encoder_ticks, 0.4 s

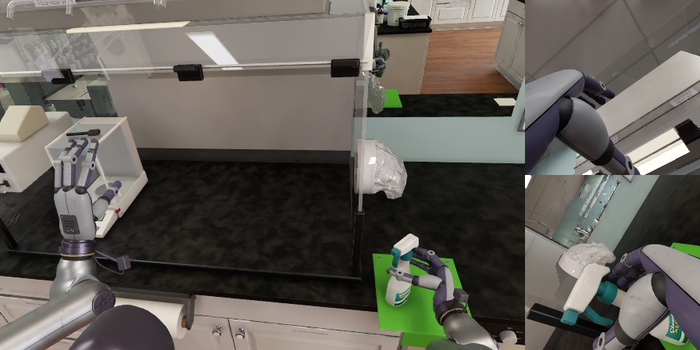R joints 29 12 127 -53 -51 110, 551 -390 172, 65 76 0, 75 -64 -17, 87, tips 9 -3 136, 27 102 138, 5 100 138, -16 101 134. L joints -20 -10 123 -5 -71 -24, 451 265 522, 96 -5 27, 27 -1 -96, 106, tips 17 12 136, 28 -115 137, 6 -116 138, -18 -116 134. Camera -121 -176 896, 81 16 -56, 13 -99 -9
2382,2188,3493,1440,1466,3297,87,9,-3,136,27,102,138,5,100,138,-16,101,134,1821,1937,3451,1996,1240,1772,106,17,12,136,28,-115,137,6,-116,138,-18,-116,134

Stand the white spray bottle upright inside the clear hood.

2382,2188,3492,1440,1467,3298,75,11,3,137,26,95,139,5,95,138,-17,101,134,1821,1937,3451,1996,1240,1772,106,17,12,136,28,-115,137,5,-117,137,-17,-117,134
